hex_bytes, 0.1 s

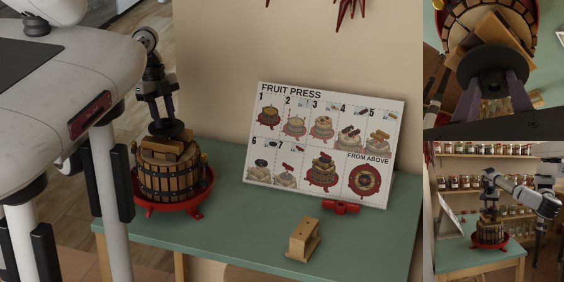R -148 862 1560, 19 96 -23, 77 0 63, 35. Base. Camera 1113, -1 51 86, 100 3 0

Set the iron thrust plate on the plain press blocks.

81080383B800800800FFF800800800
